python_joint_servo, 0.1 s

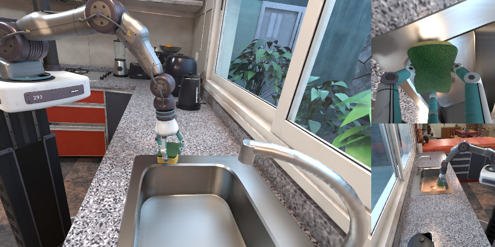R joints -20 66 79 27 35, 503 163 973, 13 5 -99, 96 -26 11, 51, tips 0 -34 124, 28 16 124, -26 15 124. Torso joints 821. Camera 779 -320 1320, -39 84 -39, 88 46 10
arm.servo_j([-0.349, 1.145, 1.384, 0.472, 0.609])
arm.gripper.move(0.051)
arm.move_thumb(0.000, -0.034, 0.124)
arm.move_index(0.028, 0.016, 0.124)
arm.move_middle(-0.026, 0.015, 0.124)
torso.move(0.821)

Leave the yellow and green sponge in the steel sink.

arm.servo_j([-0.247, 1.206, 1.294, 0.458, 0.638])
arm.gripper.move(0.037)
arm.move_thumb(0.000, -0.030, 0.123)
arm.move_index(0.022, 0.013, 0.122)
arm.move_middle(-0.020, 0.011, 0.122)
